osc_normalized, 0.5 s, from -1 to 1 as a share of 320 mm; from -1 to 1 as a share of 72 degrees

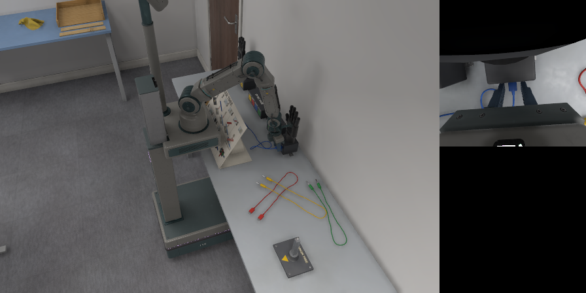R 484 -180 39, 18 0 -98, -2 -100 0, 34. Base. Camera -242 -1377 1465, 21 66 -72, 95 -32 -2

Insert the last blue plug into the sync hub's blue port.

[-0.038, 0.064, 0.121, 0.002, 0.020, 0.092, 0.39, 0.000, 0.000, 0.000]
